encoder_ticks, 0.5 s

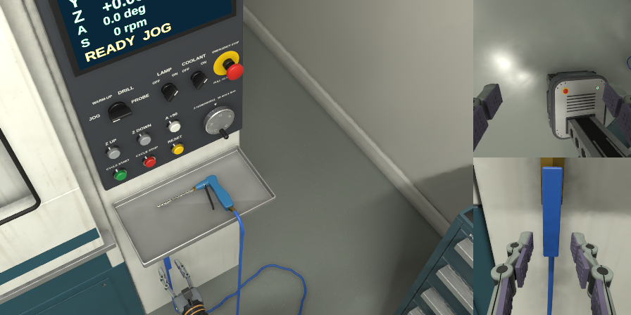R joints 3 18 71 -91 -42 -66, 577 -508 538, 71 -71 1, -71 -71 0, 43. L joints 29 103 116 119 -93 -150, 395 345 909, 23 -21 -95, 0 -98 22, 106. Torso joints 409. Camera 198 118 2060, 15 -58 -80, -97 -25 0
2080,2248,2856,1018,1572,1299,43,2378,3216,3372,3404,994,341,106,409

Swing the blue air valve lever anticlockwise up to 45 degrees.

2092,2248,2843,1022,1572,1295,3,2377,3217,3372,3405,994,341,106,409
